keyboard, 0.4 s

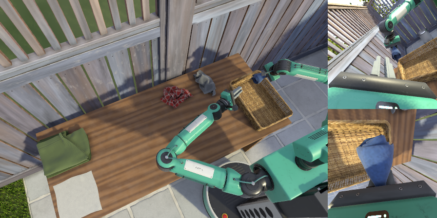R 662 1277 861, -17 93 34, -47 -38 79, 15. L 438 1126 661, 74 0 67, 36 84 -40, 11. Base. Camera 2326, 1 90 43, 100 -1 0

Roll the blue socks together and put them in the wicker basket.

R> d23 f55 w22 k6 e2 l2 x4
